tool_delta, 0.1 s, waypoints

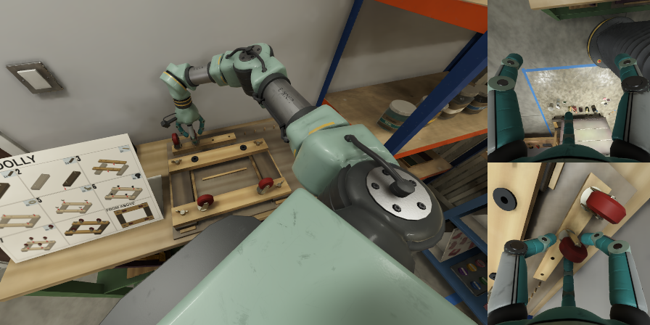R -209 521 547, 0 100 0, -30 0 95, 45, tips 0 -30 146, 27 15 147, -27 15 146. L -508 323 -105, 0 100 0, 74 0 68, 142, tips 0 82 147, 71 -41 147, -71 -41 147. Base. Head -42 52. Camera 604, 0 79 61, 100 0 0

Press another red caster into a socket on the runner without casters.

R500500500500500502495t500504500i496498500m503499500 L500499501500500500500 B500500500
